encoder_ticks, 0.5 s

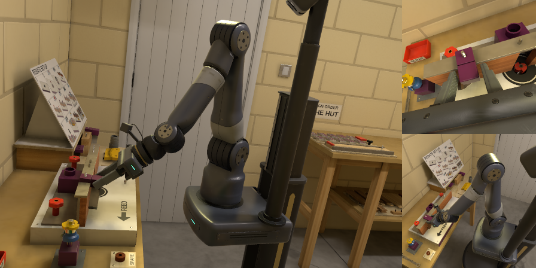R joints -29 18 123 77 -28 129, 474 113 130, 78 -9 -62, -12 -99 0, 44. Torso joints 485. Base. Camera 540 1042 542, -33 -91 -26, -94 30 15
1717,2255,3444,2922,1726,3516,44,485,0,0,2048

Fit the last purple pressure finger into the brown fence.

1764,2096,3482,3122,1774,3261,44,485,0,0,2048
